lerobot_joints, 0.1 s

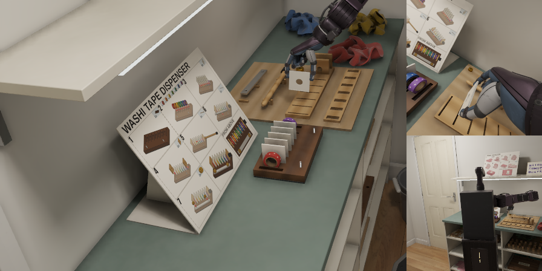R joints 93 65 -109 121 40 -55 97, 508 -207 121, 14 25 -96, 96 -28 6, 38, tips 12 5 105, 13 73 105, 6 38 53, -9 36 47, -18 35 43. Torso joints 661. Base. Camera 530 1129 785, 18 -83 -53, -98 -12 -14
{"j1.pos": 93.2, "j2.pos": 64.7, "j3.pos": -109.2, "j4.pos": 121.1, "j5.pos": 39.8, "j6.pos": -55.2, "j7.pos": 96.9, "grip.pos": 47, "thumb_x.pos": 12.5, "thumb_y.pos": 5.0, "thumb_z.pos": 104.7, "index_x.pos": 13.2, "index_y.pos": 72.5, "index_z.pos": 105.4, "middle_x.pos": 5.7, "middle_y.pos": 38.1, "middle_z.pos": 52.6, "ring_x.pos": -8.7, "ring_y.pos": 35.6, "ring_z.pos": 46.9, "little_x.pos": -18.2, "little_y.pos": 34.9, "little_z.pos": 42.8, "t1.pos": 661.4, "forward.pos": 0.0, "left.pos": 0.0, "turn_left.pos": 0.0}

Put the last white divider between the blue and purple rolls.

{"j1.pos": 92.5, "j2.pos": 56.6, "j3.pos": -106.0, "j4.pos": 120.3, "j5.pos": 38.9, "j6.pos": -60.7, "j7.pos": 101.9, "grip.pos": 28, "thumb_x.pos": 12.9, "thumb_y.pos": 18.8, "thumb_z.pos": 104.0, "index_x.pos": 14.2, "index_y.pos": 59.5, "index_z.pos": 104.5, "middle_x.pos": 5.7, "middle_y.pos": 38.1, "middle_z.pos": 52.5, "ring_x.pos": -8.9, "ring_y.pos": 35.1, "ring_z.pos": 47.3, "little_x.pos": -17.9, "little_y.pos": 34.9, "little_z.pos": 42.8, "t1.pos": 661.5, "forward.pos": 0.0, "left.pos": 0.1, "turn_left.pos": 0.0}
